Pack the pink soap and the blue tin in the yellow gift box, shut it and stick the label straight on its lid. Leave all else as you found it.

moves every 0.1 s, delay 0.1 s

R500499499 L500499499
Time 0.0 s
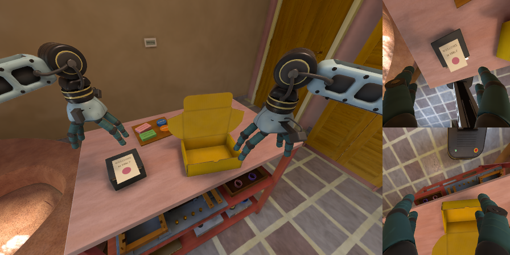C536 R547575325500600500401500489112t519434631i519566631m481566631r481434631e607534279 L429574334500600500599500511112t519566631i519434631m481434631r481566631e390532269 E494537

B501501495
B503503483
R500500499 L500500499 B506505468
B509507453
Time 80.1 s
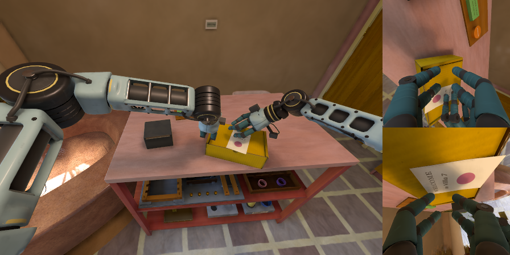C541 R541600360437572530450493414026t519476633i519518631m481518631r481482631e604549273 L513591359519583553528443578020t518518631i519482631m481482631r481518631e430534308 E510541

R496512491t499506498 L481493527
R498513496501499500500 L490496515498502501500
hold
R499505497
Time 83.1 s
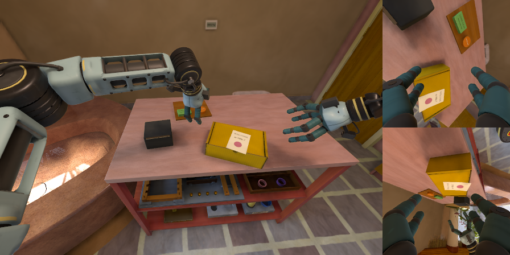C541 R582579343440568542451510414089t519447631i519553631m481553631r481447631e621547244 L504579368519585549531447579090t518553631i519447631m481448631r481553631e424532306 E510541

hold
hold
R493503503499500500500t500506500i500493500m500494500r500506500 L509506487504500498500t500494500i500506500m500506500r500495500
R486506507497500501500t500512500i500487500m500488500r500512500 L520514474508499497500t500488500i500512500m500512500r500489500
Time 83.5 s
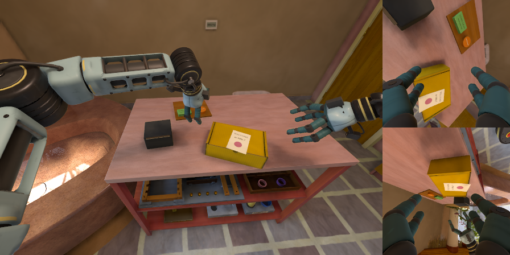C541 R583579343440569542451510413089t519447631i519553631m481553631r481447631e621547244 L504579368519585549531447579090t518553631i519447631m481448631r481553631e424532306 E510541

R477510512495500501500t500512500 L530522462511497496500t500488500i500512500m500512500
R472513515493501502500t500512500i500488500m500489500r500511500 L536526455513497495500t500488500i500512500m500512500r500489500
R468515517492501502500t500512500i500488500m500489500r500511500 L539529451514497494500t500488500i500512500m500512500r500489500e530498504
R467515518492500503500t500512500i500488500m500488500r500512500 L541530449515497494500t500488500i500512500m500512500r500489500
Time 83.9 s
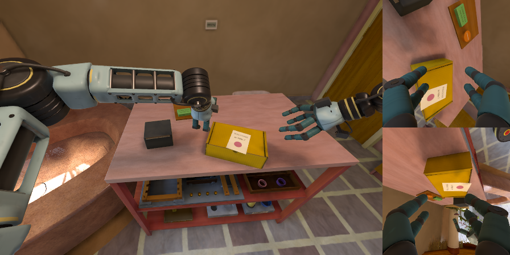C541 R576582347439570538451504413061t519462631i519539631m481541631r481460631e618546252 L514585357521577560526436572062t518538631i519460631m481461631r481541631e429531307 E510541

R466516517492500503500t500512500i500488500m500488500r500512500 L541530448515497494500t500488500i500512500m500512500r500488500
R466516517492500503500t500512500i500488500m500488500r500512500 L541530449515496494500t500489500i500512500m500512500r500488500
R466516517492500502500t500508500i500488500m500488500r500512500 L542531451515496494500t500495500i500511500m500505500r500488500
R466515518492500502500t500506500i500495500m500494500r500506500e476500534 L541532456514497495500t500495500i500505500m500506500r500494500
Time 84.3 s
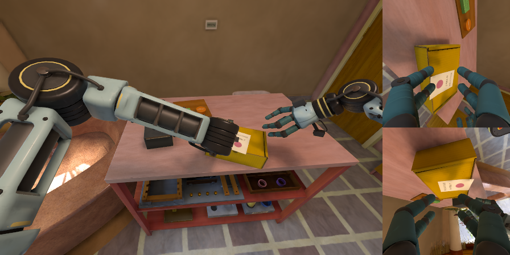C541 R567587352437571531451495413036t519475631i519527631m481529631r481471631e614547259 L526594343522566572521425563038t518526631i519472631m481472631r481530632e441533308 E510541

R466515518492500502500i500495500m500494500r500506500 L534530471512498496500t500498499m500502499r500498499
R467515517492501503500t500503499i500496499m500496499r500504499 L526528487508499497500t500494499i500506498m500508498r500493498
R470514515493501502500t500507498i500490497m500489497r500511497 L516523502t500499500i500501500m500501500r500498500
R474512513494500502500t500503499i500497499m500496499r500504499 L509518509502500499500t500497500i500506499m500505499r500494499e514512498
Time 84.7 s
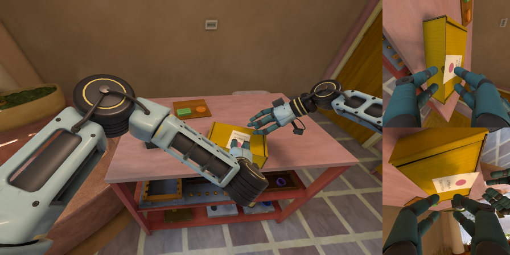C541 R555593359435572524451484414021t519481631i519519631m481520631r481480631e604548272 L538605333523554581515416552024t518520630i519479631m481479630r481521631e461541307 E510541

R483507508t500499501i500501501m500500501r500500501 L504511508501500499500t500502501i500499501m500499501r500501501
R490503504m500503501r500497501 Lr500501500
Lt500502500
Rt500499500
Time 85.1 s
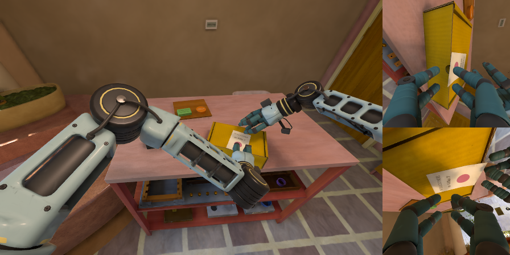C541 R550596362434572520452480415019t519482631i519518631m481518631r481483631e601549275 L540609335523553582514415551025t518521631i519480631m481479631r481520631e463543306 E510541

hold
hold
hold
R499501504508497497500 L501499503
R499504509517494494500 L503499507
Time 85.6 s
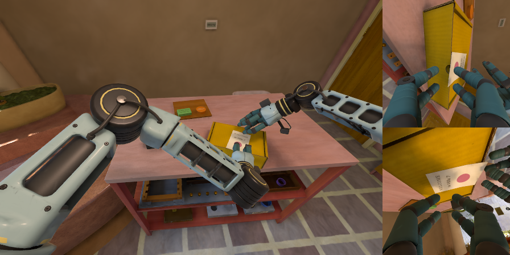C541 R550596362434572521452480415020t519482631i519518631m481518631r481482631e601549275 L540609335523553582514415551026t518521631i519479631m481479631r481521631e463543306 E510541

R498509514525491492500 L504499511
R498513515527491492500 L504498513499500500500
R498515512521493494500 L503495511
R499514507513496496500 L502492508498500500500
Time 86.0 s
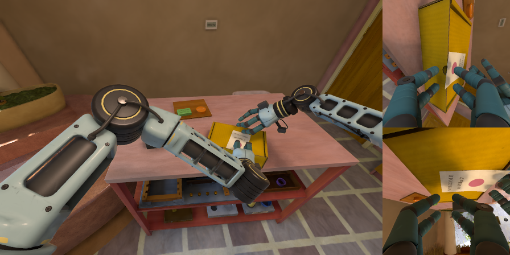C541 R550599367437570533459506409020t519482631i519518631m481518631r481482631e602552274 L542608339523553582514415551026t518521631i519479631m481479631r481521631e463543307 E510541

R499513502 L501490504498500500500
R499511500 L499490502498500501500
R499507499 L499491501498500501500
R499504499500500500500 L499492501497500501500
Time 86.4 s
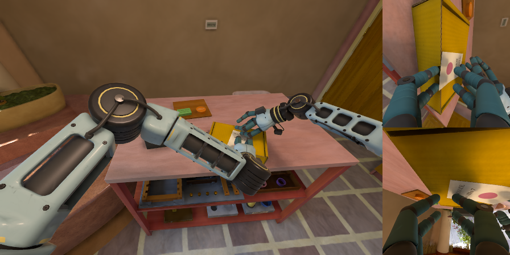C541 R550603368438569537462514409020t519482631i519518631m481518631r481482631e602553274 L542606341522555580515417553026t518521631i519479631m481479631r481521631e462542307 E510541

hold
L500497501
Ri500502501
hold
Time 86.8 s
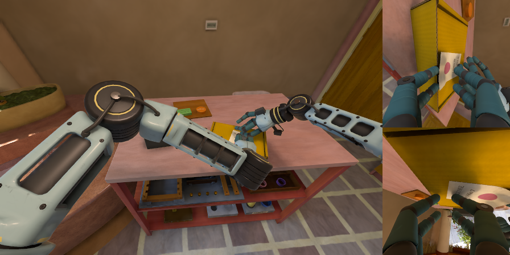C541 R550603368437569536462514409019t519482631i519517630m481518631r481482631e602554275 L543604341522557579515418555026t518521631i519479631m481479631r481521631e461541307 E510541

Ri500503501
hold
L499499501499501500500
L499497502498503500500
Ri500504502 L500495505497506501500
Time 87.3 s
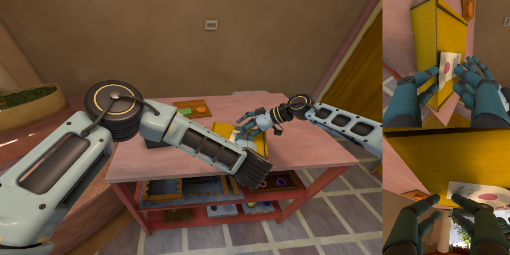C541 R550603368437569536462514409019t519482631i519517630m481518631r481482631e602554275 L543604342523558578516419556026t518521631i519479631m481479631r481521631e461541307 E510541

L500495508496509501500
L500495511495511502500
Ri500505502 L499497512495512502500
L499498511496510501500m500504499
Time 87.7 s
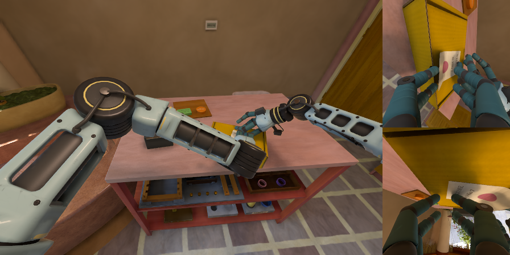C541 R550603369438569537462514409018t519482631i519516631m481518631r481482631e602554275 L543603344530563572524422558026t518521631i519479631m481474632r481521631e456540309 E510541

Ri500506502 L498499509m500506499
Ri500507502 Lm500508499
Ri500508502 Lm500509499
Lm500510498
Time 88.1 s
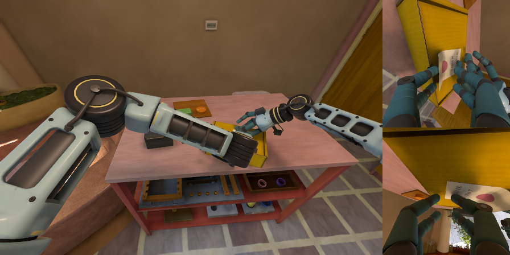C541 R550603369438569537462514409018t519482631i519516631m481518631r481482631e602554275 L543603345534565568528424559026t518521631i519479631m481474632r481521631e453540309 E510541

Ri500509502 Lm500511498
Lm500512498
Lm500513498
Lm500513497
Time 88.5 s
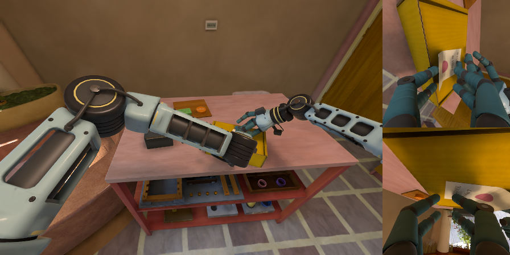C541 R550603369438569537462514409021t519482631i519519631m481518631r481482631e602554275 L543603345534565568528424558026t518521631i519479631m481475632r481521631e453540309 E510541

Ri500507502 Lm500514497
hold
Lt500499500i500502499r500499500
L500500501500500501500t500496500i500506500m500505500r500496500
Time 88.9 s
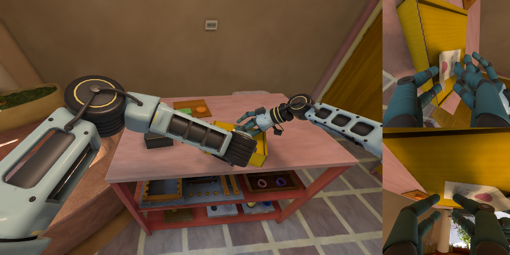C541 R550603368438569536462514409022t519482631i519519631m481518631r481482631e602554275 L543603346533564569528423558025t518521631i519479631m481487629r481521631e453540309 E510541

L499499502499501501500i500505500m500502501
L500500503497501502500t500496500i500505500r500496500
L500501503496501502500t500496500i500505500m500502501r500496500
Ri500505502 Lt500496500i500505500m500503501r500496500
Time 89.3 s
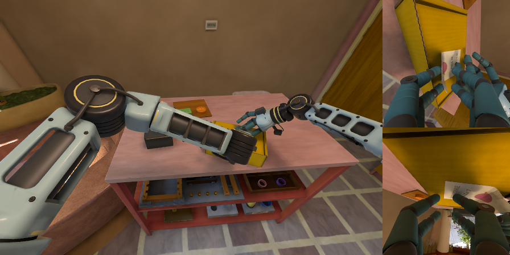C541 R550603368438569537462514409022t519482631i519519631m481518631r481482631e602554275 L543603346533566568529425559016t518517631i519484631m481489630r481517631e453540309 E510541

L499501501498501501500t500496500i500505500m500503501r500496500
Ri500505503 Lt500496500i500505500m500504500r500496500
L499500500t500496500i500505500m500505500r500496500
Lt500496500i500505500r500496500
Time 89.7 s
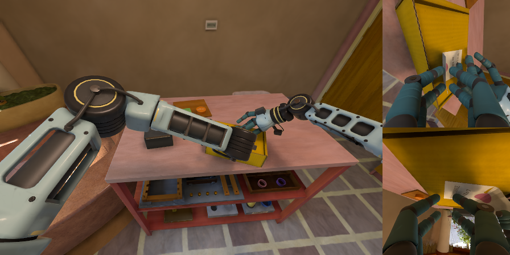C541 R550603368438569536462514409021t519482631i519519632m481518631r481482631e602554275 L543603347533568566531427561004t518511631i519491631m481493631r481512631e453540309 E510541

Ri500505502 Lt500495500i500505500r500496500
Lt500495500r500496500
Lt500499500i500501500r500499500
Ri500505501 Lt500498499i500506497m500507497r500495498
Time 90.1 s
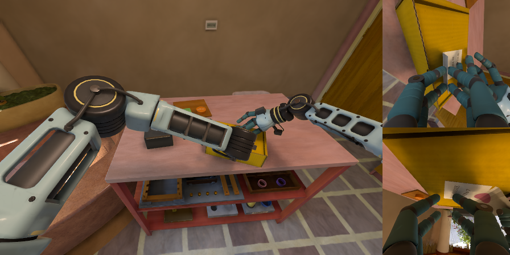C541 R550603368438569536462514409021t519482631i519519632m481518631r481482631e602554275 L543603347533568566531427561000t518508631i519493632m481495632r481510631e453540309 E510541

L499501501t500495497i500512494m500512494r500490495
Lt500493497i500512494m500513494r500489495
Lm500511494
Lt500494497i500510495
